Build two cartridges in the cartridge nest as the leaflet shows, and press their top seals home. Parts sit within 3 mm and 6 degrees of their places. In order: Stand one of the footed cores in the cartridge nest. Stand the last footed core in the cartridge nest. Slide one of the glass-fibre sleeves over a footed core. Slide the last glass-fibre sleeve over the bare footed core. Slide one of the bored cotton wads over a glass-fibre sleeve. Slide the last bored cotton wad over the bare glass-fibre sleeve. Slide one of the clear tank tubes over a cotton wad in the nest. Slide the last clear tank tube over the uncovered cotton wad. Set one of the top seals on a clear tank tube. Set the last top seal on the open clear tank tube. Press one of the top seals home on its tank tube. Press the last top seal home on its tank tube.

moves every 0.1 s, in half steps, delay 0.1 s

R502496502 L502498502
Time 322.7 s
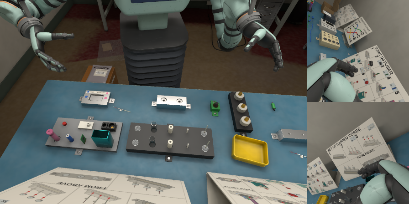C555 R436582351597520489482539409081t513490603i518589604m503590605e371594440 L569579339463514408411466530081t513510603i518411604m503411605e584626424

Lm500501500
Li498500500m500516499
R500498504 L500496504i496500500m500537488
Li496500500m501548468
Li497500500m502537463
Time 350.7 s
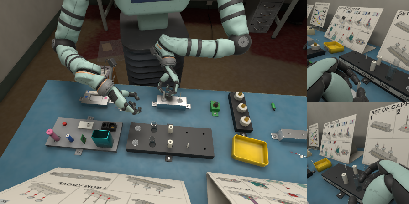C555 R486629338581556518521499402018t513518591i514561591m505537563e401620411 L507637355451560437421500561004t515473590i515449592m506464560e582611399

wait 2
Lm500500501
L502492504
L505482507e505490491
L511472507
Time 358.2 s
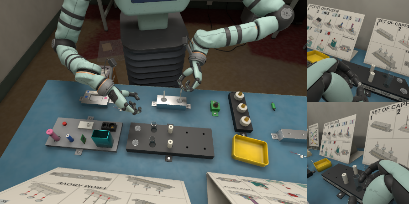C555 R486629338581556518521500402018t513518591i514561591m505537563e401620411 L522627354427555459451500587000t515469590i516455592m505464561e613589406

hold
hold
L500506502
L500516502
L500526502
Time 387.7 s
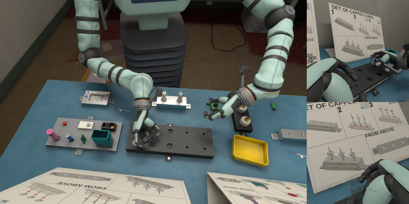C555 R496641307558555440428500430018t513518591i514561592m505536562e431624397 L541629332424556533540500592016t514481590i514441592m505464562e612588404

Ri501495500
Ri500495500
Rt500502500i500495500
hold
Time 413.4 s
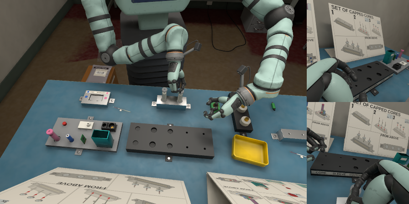C555 R524632354541586471444498417000t516532589i516542590m506537562e452625400 L541629333424556533540500592016t514481590i514441592m505464562e612589404

R482472504t498499501i499505501
R459476509
R437486510e453512510
R434498508e444510505
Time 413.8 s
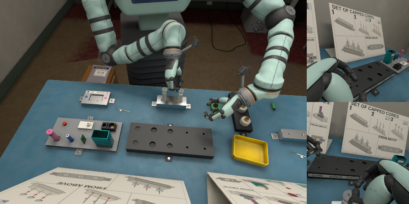C555 R519628354541587471444499417000t514532590i515547592m506537562e451626402 L541629332424556533540500592016t514481590i514441592m505464562e612588404

R444506505e448506506
R468512502
R488514501
R496512502
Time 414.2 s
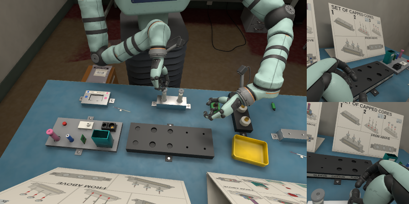C555 R508629355541586471444499417000t514531590i515548592m506537562e440628404 L541629332424556533540500592016t514481590i514441592m505464562e612588404

R498508502
R498506502
R498508502t500500501
R498512500
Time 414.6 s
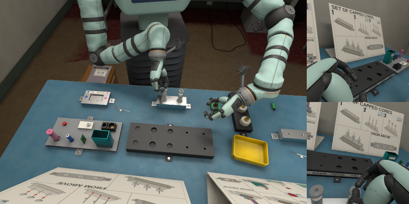C555 R508631356541586471444498417000t515532590i515548591m506537562e439628404 L541629333424556533540500592016t514481590i514441592m505464562e612588404

R498516498i500500501
R500516498t499498502
R500516498t499500501i500499501
Rt499504499i500496499m500500498
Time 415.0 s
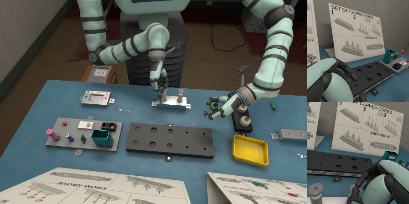C555 R508632356541586470444498417000t516532589i516547590m506537562e438628404 L541629333424556533540500592016t514481590i514441592m505464562e612588404

Rt499508497i501494497m500500497
hold
R500514500t499505499i501497500m500500497
Ri500497500
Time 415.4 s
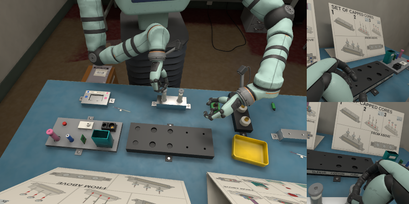C555 R508632356541586471444498417000t517535587i516544588m506537559e438628403 L541629333424556533540500592016t514481590i514441592m505464562e612588404

R500512500m500500498
R500502498t497497502i499503502m499500500
R500488498t496486505i497515504m500499503
R494472501498498498500t496477505i497522504m500500504e502498496
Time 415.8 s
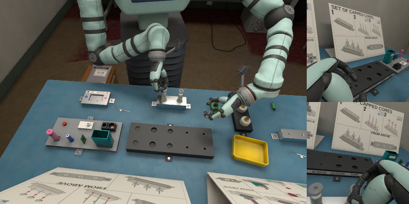C555 R508632356541587471444498417000t517535588i516544588m506537557e438628404 L541629333424556533540500592016t514481590i514441592m505464562e612588404

R484460502495498493500t496479502i497521502m500500504e487496493
R462464505492494485500e449496498
R440472505489492477500t499494498e410496509
R430480502487490473500m500500501e388490522
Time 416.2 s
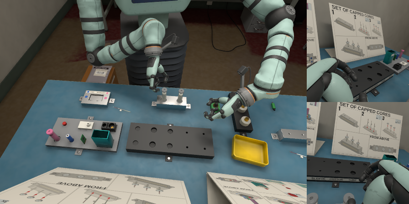C555 R504626355546583469446499416026t512513592i513567592m505537562e434628404 L541629332424556533540500592016t514481590i514441592m505464562e612588404

R430484500487488473500e372474521
R432486502487490473500t501499500e367456518
R438490503489492477500e380448520
R454492503492492485500e421468534
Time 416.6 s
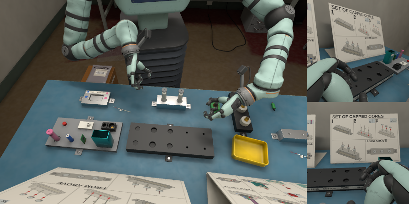C555 R489622356564569466453500412029t513511590i513568592m505537562e407622409 L541629333424556533540500592016t514481590i514441592m505464562e612588404

R470494504495496491500e463492543
R486496502e487502530
R498498502500500498500e499502510
Re500502502
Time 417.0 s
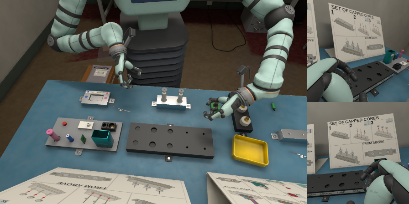C555 R482620356571562466456500410030t513510591i513568592m505537562e395618416 L541629333424556533540500592016t514481590i514441592m505464562e612588404

hold
hold
hold
hold
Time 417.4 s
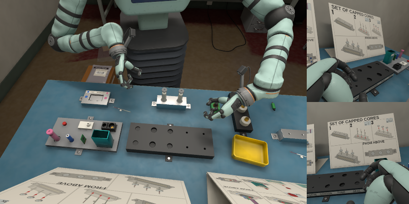C555 R483621356571562466456500410030t513510591i513568592m505537562e396619416 L541629332424556533540500592016t514481590i514441592m505464562e612588404

hold
hold
hold
hold
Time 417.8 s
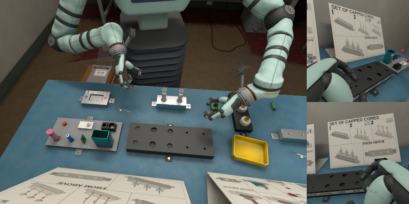C555 R483621356571562466456500410030t513510591i513568592m505537562e396619416 L541629333424556533540500592016t514481590i514441592m505464562e612588404

hold
hold
hold
hold
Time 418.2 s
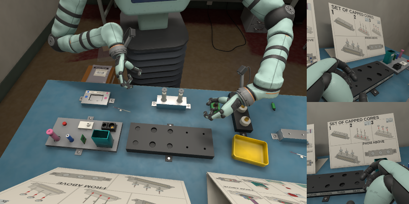C555 R483621356571562466456501410030t513510591i513568592m505537562e396619416 L541629332424556533540500592016t514481590i514441592m505464562e612588404

done
